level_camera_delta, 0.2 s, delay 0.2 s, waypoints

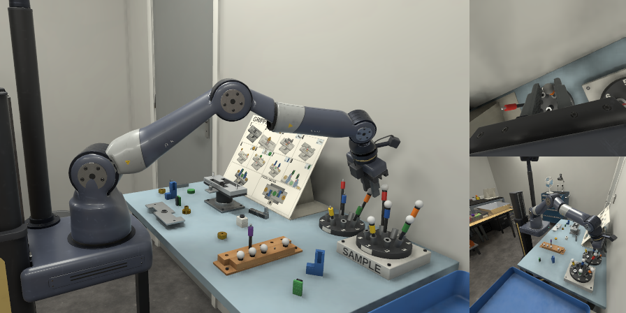R 398 355 1076, 35 87 35, 41 20 -89, 26. Base. Camera 480, 0 24 97, 100 -2 0

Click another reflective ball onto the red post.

R478477478502492495499 B501500500
